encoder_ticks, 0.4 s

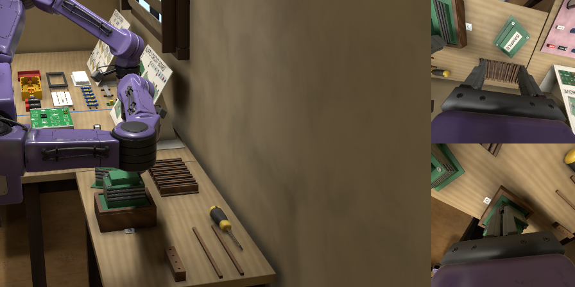R joints 88 12 94 96 -54 -116 -102, 427 47 896, 0 -1 -100, 70 -72 1, 8. L joints 161 33 22 117 -22 -74 56, 436 225 975, 0 0 -100, 2 100 0, 68. Torso joints 677. Base. Camera 120 -1618 1591, 28 90 -35, 96 -29 2
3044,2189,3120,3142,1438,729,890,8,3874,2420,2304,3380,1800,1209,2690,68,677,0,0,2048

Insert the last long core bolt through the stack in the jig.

3044,2189,3120,3142,1437,730,889,18,3874,2420,2304,3380,1800,1209,2690,68,677,0,0,2048
